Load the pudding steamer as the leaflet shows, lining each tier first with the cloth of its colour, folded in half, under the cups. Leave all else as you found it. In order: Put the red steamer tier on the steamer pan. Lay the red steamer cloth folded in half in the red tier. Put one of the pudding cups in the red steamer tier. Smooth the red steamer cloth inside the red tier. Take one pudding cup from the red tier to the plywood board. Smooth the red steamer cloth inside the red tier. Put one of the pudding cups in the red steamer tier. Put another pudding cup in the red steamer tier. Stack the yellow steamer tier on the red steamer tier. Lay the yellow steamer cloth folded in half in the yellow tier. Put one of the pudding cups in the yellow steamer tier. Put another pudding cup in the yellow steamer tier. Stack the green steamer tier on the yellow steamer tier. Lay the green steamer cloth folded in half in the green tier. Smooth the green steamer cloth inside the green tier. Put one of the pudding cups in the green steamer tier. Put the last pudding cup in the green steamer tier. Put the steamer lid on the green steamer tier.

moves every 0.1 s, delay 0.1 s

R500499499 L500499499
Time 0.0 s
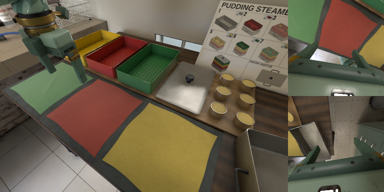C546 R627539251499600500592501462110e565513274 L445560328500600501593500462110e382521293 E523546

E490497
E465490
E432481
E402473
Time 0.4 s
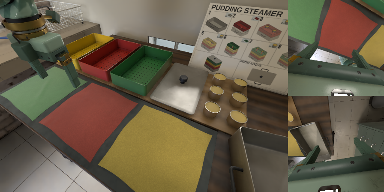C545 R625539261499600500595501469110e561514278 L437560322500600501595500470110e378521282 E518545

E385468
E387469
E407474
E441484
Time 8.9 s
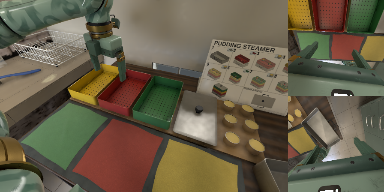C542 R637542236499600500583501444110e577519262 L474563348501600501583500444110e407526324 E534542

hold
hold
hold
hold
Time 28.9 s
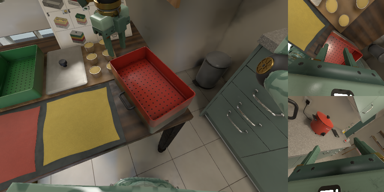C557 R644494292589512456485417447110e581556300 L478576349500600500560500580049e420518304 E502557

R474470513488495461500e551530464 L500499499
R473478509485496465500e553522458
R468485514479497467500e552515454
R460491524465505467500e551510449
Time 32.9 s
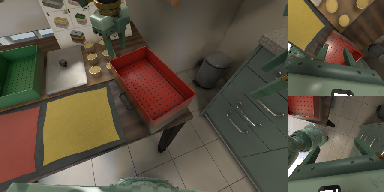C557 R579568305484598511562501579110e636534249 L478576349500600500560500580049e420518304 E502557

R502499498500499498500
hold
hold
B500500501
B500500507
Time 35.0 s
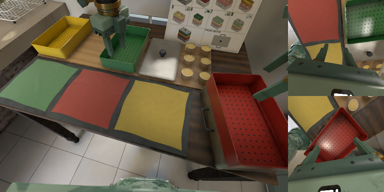C557 R580568304486599510561500580110e636532249 L478577349500600500560500580049e420518304 E502557

B503505565
B503504558
B503503551
B502503543
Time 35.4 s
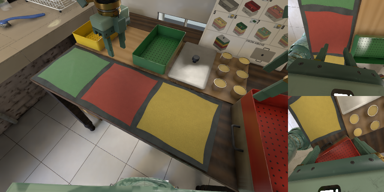C557 R580568304486599510561500580110e637532249 L478577349500600500560500580049e420518304 E502557

B501503535
B501502526
B501501516
B501500507
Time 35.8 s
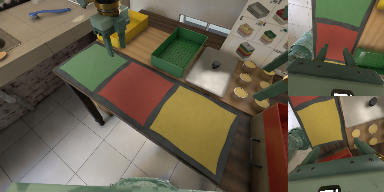C557 R580568304487599511561500579110e637532249 L478577349500600500560500580049e420518304 E502557

hold
hold
hold
R492502502500500499496 L499502500
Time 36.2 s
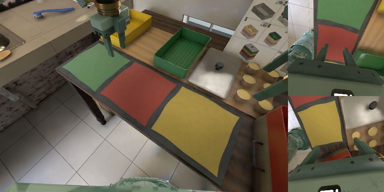C557 R580568304486598511561500579110e636532249 L478577349500600500560500580049e420518304 E502557

R482505504499500499487 L500504501
R472509507498500498500 L499507502
R465511509498500497491 L498508502
R462511509498500498500 L498509502
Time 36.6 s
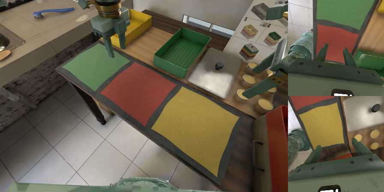C557 R572570306488599509561500579097e633532257 L477578349500600500560500580049e420519304 E502557

R462511509498500498491 L498509502
R463512509499500498500 L499509502
R462512510499500498491 L499509502
R462511510499500498500 L499509502
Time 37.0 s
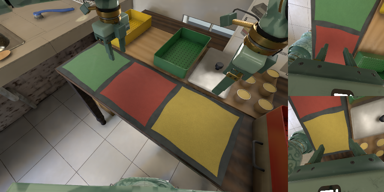C557 R556576311492600506561500579079e623532274 L477583350500600500560500580049e420522305 E502557

R462511510498500497492 L498509503
R462511509498500497500 L499509502
R462511509499500498491 L499509502
R464512509499500499500 L499509502
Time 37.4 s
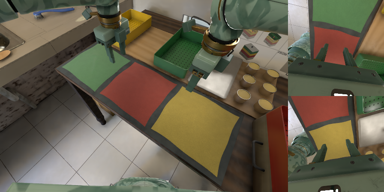C557 R539581315497600502561500579062e608532289 L476587352500600500560500580049e420525305 E502557

R466514510499500499497 L499511502
R470520508499500499500 L499516501
R476526506500500499500 L499521501
R482532504 L500525500
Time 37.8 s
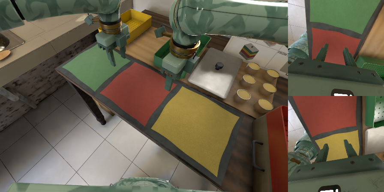C557 R524588319500600500561500579050e593534298 L476593353500600500560500580049e421528306 E502557

R487537503 L500528499
R490535503e490529501 L500528499
R492531503 L500524499
R493524502 L500518499
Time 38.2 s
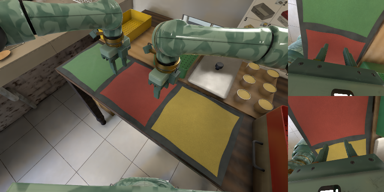C557 R517603321500600500561500579050e586545300 L476605353500600500560500580049e421535307 E502557

R495516501 L500513499
R498508500 L500506500
hold
hold
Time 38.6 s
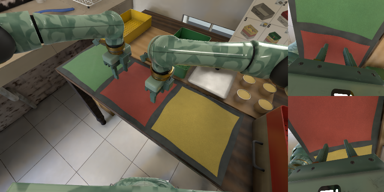C557 R515611322500600500561500579050e583551300 L476611353500600500560500580049e422539307 E502557

hold
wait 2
R500502499 L500502500
R500505500 L501504500
R500507500 L501507501
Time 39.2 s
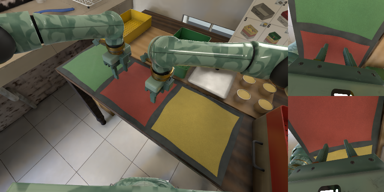C557 R515612322500600500561500579050e584551300 L476612353500600500560500580049e422539307 E502557

R501509500 L501509501
R501510500 L502510501
R501509500 L502509501
R500509499 L501508500
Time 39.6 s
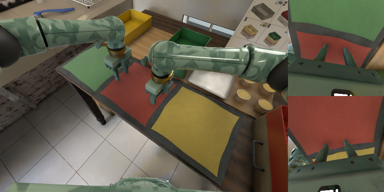C557 R515616322500600500561500579050e583554300 L476616354500600500560500580049e424542307 E502557

R500508499 L500508500
R500505500 L500506500
R500505500 L500504500
hold
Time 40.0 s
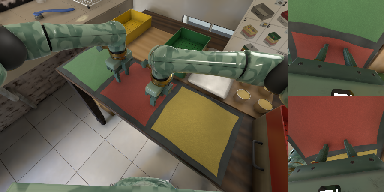C557 R515619323500600501561500579050e583556300 L477619354500600500561500580049e425544307 E502557

hold
R500503500 L500503499
R500502500500500500494 L500502499499500500495
hold
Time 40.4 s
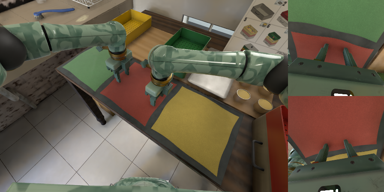C557 R515618323500600500561500579050e583556300 L477619354500600501560499580049e424544307 E502557

L499501499
hold
R500501499500500500492 L499501499499500500494
hold
L499501499500500500497
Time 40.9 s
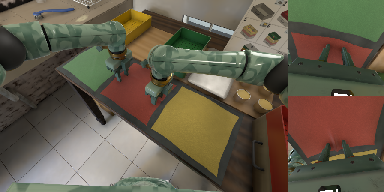C557 R515618322500600500561500579037e583555300 L477619354500600500561499580038e424544307 E502557

R500501500500500500494 L499501499500500501493
hold
hold
R500501500500500500493 L500501499499500500493
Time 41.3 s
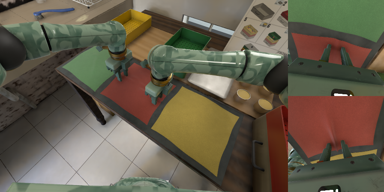C557 R515618322500600500561500579032e583556300 L476619354500600501561500579032e424544307 E502557

hold
hold
R500501499500500500493 L499501499500500500494
hold
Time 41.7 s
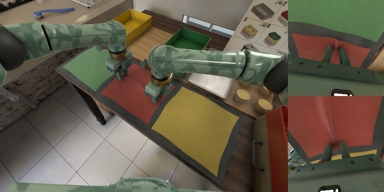C557 R515618322500600500561500579025e583556300 L477619354500600500561500579025e424544307 E502557

hold
R500501499500500500494 L499501499499500500493
hold
hold
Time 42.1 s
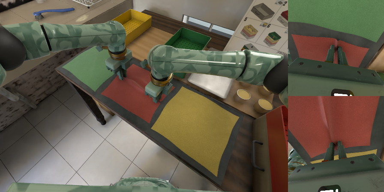C557 R515618322500600500561499579013e583555300 L477619354500600500561500579012e424544307 E502557

R500502499500500500495 L499501499500500501496
hold
L500501499500500500497
hold
